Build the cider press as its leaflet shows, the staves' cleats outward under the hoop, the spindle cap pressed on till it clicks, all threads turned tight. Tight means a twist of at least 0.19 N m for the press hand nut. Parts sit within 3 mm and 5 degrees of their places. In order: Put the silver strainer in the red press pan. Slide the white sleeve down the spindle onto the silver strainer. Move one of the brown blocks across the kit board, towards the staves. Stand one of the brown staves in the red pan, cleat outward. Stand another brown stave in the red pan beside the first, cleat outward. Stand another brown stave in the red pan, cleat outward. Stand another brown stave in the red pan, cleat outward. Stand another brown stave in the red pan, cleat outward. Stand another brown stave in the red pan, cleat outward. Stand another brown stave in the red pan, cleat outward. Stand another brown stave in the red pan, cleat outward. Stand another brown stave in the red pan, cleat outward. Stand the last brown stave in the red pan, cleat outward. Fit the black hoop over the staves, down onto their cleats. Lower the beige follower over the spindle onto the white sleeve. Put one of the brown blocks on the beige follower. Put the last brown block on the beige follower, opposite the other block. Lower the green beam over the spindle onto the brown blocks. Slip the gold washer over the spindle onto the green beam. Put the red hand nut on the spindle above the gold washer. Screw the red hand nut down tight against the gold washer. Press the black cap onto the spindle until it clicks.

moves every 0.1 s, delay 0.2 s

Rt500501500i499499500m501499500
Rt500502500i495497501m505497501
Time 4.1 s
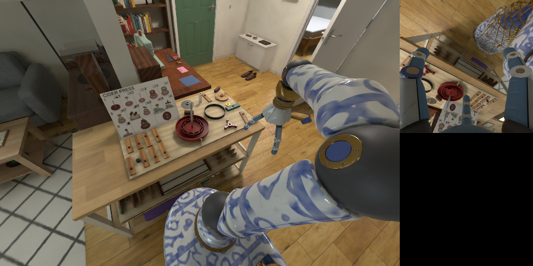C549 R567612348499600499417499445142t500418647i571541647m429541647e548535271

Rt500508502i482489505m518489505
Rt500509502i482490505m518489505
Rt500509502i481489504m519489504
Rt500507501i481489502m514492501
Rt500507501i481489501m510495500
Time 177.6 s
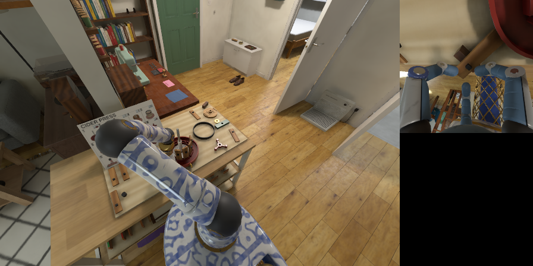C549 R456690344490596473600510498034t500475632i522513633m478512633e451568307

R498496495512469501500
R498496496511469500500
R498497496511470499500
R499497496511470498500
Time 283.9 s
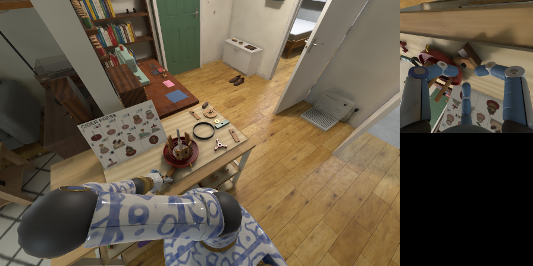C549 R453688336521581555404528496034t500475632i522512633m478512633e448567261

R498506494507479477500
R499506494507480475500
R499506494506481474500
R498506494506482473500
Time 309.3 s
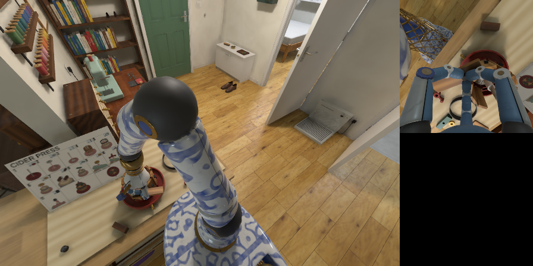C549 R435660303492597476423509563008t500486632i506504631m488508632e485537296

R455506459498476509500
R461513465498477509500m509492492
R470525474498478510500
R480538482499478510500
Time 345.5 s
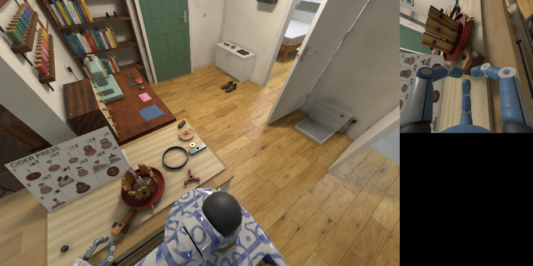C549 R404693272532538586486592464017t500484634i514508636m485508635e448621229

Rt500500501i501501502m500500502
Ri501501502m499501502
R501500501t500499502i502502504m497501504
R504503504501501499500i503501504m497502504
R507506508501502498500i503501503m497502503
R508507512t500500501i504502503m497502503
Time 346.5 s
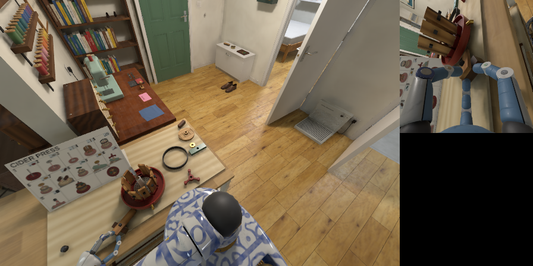C549 R407696277535537586487593465026t500483638i520512644m480511644e448621230

Rt500494506m498501502
Rt500495504
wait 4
Rt500509501i494497501m506497501
hold
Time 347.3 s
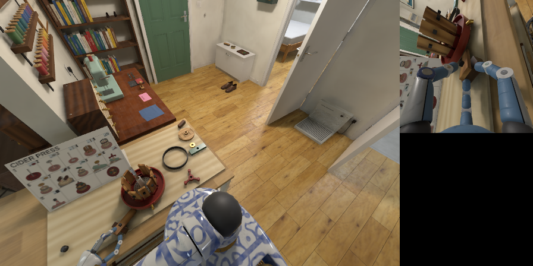C549 R407696277535537586487593465037t500474647i523513647m477514647e448621230

Rt500510500i494497501m506496501
Rt500508499i493495499m508495499
Ri494496499
Rt500504499i495497499m505497498
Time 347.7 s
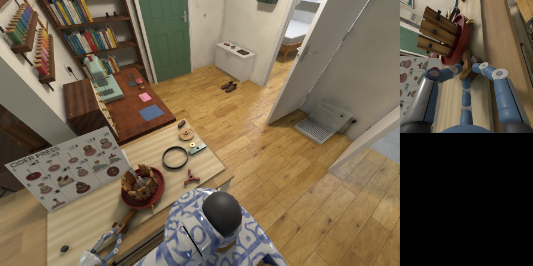C549 R407696277535537586487593465021t500484648i517510648m483510648e448621230

Rt500506498i493495498m506495497
Rt500508497i492494497m507494497
Rt500510495i492492496m507492496
Rt500512494i494491495m506492496
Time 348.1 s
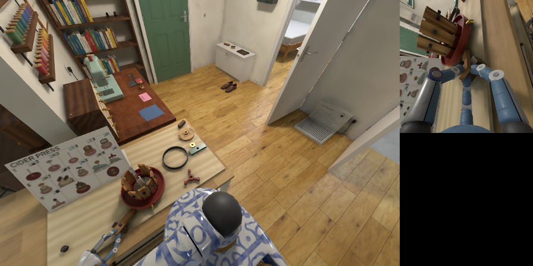C549 R407696277535537586487593465012t500486648i511508647m489508647e448621229

Rt500513493i496491495m505491496
Rt500515492i499491496m503491496
R500498499
R498491494e502499496
R496482489
R495471489
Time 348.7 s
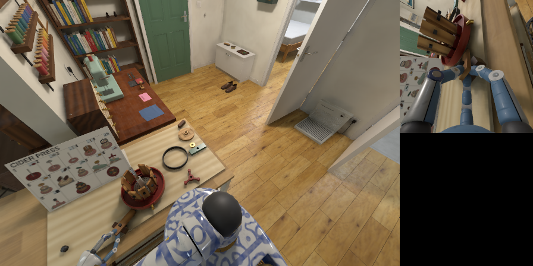C549 R407695276535537586487593465010t500487647i510508646m490508646e449621229

R495463495499500499500
R494464506495499498500
R491470518490498496500
R485473534484496494500
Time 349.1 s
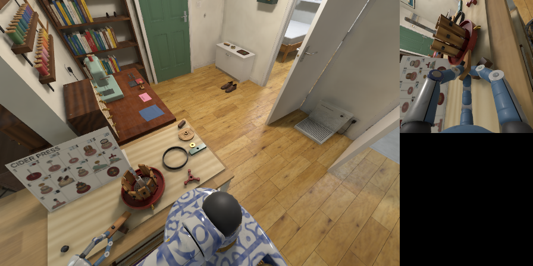C549 R405682274534540585488592462010t500487647i510508646m490508646e449610228

R480474546478494493500
R479474554474492493500e489449542
R478473557473491494500
R478472558473490495500
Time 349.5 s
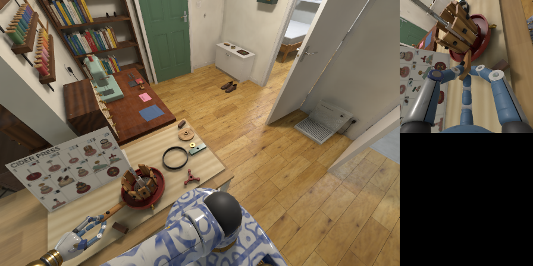C549 R397672291533560573501577436010t500487647i510508646m490508646e445590240

R478473559473488495500
R480473560473487496500
R485475561472486497500
R497479561472485499500
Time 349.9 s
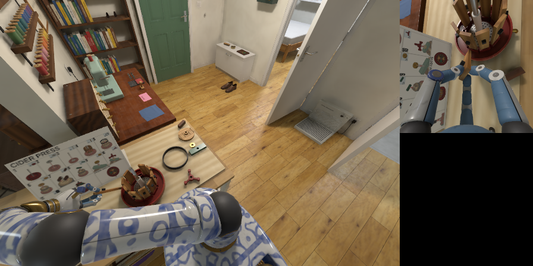C549 R388661315529582549518545413010t500487647i510508646m490508646e442575267

R511483561471484500500
R527489557472484502500e522480561
R538494552473484503500e527481556
R539498543477486504500e526487549
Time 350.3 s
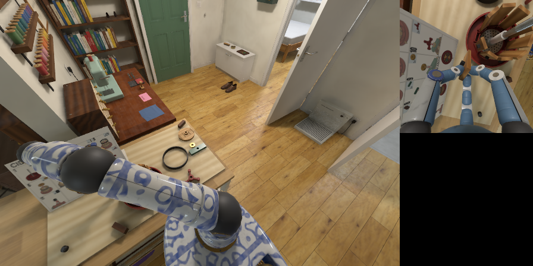C549 R392655339522596517539507408010t500487647i510508646m490508646e447568295

R534501536480488503500e521497542
R522509524484492499500
R511516514488495495500
R502522505491496492500
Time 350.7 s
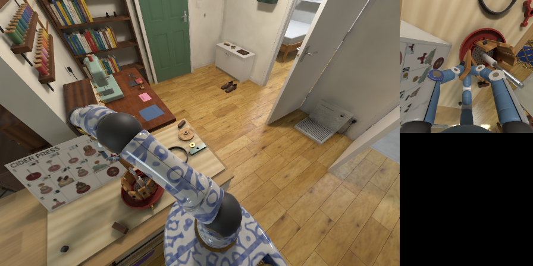C549 R405656353518598491554483418010t500487647i510508646m490508646e455567313

R498522501493498491500
R498515500496499493500
R499506500
R500500499500500500500
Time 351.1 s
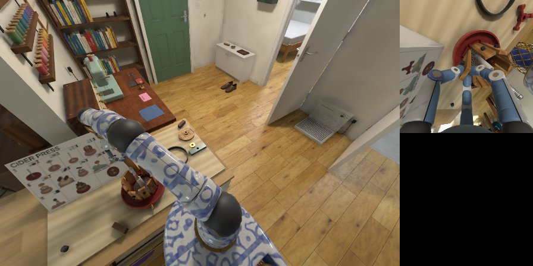C549 R406664354530594482554468422010t500487647i510508646m490508646e450581320

hold
hold
hold
hold
hold
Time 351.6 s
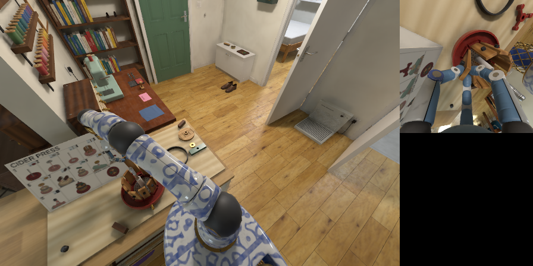C549 R405664354530594482554468422010t500487647i510508646m490508646e450582320

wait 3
R502504499498501499500
R504509498496501499500
R504510498496501500500
R503508497498500500500
R501505498
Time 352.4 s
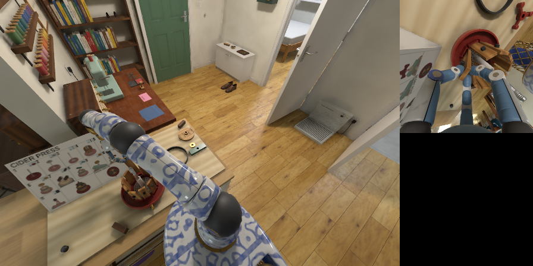C549 R406666354530593479553465423010t500487647i510508646m490508646e450583321

R500504500
R499503502
R498503502
R496502501
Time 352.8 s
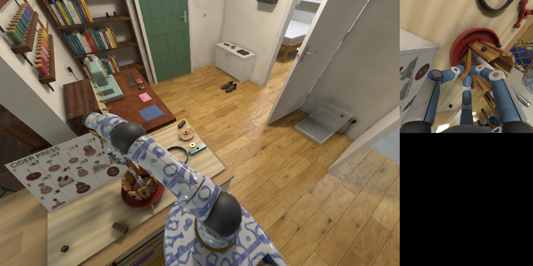C549 R407669353530593477553464423010t500487647i510508646m490508646e450585321

R496501499501500501500
R502498495505501505500
R510496491509502510500
R516495487511502514500
